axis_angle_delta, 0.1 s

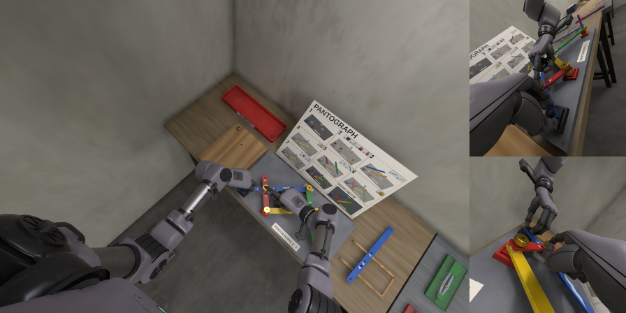R 461 -7 19, 11 42 -90, 22 87 44, 0, tips 33 78 95, 27 115 119, 5 40 64, -11 37 59, -27 36 54. L 412 128 33, 7 -12 -99, -56 82 -14, 26, tips 15 -26 125, 22 -67 125, 5 -67 125, -11 -40 66, -27 -38 59. Base. Head 35 68. Camera 207 32 939, 31 22 -93, 57 -82 0

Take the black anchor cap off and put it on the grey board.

right position: -0.2 0.0 -1.0; rotation: -0.95 0.23 -0.20 3.0; thumb: 0.0 0.0 0.0; index: -0.3 -2.7 0.8; middle: 0.0 0.0 0.1; ring: 0.0 0.0 0.0; little: 0.0 0.0 0.0
left position: 0.0 0.0 -0.1; rotation: 0.63 -0.78 -0.01 0.3; gripper: 2.4; thumb: 0.0 -0.3 0.0; index: 0.0 0.1 0.0; middle: 0.0 0.2 0.0; ring: 0.0 0.1 0.0; little: 0.0 0.1 0.0
